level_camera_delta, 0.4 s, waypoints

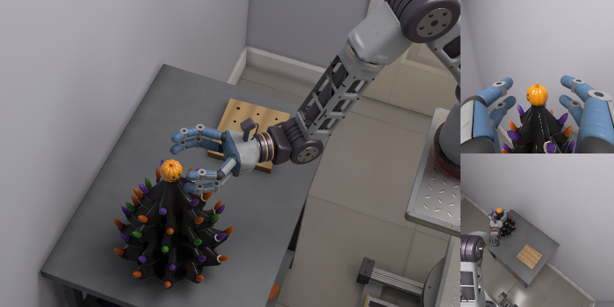R -35 1209 904, -94 -9 -33, -33 0 94, 77, tips 18 -47 146, 18 46 147, -18 46 147, -18 -46 147. Camera 1545, 4 79 61, 100 -4 0

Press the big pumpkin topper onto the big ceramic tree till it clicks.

R548457517500500500515t500493500i500507500m500508500r500492500
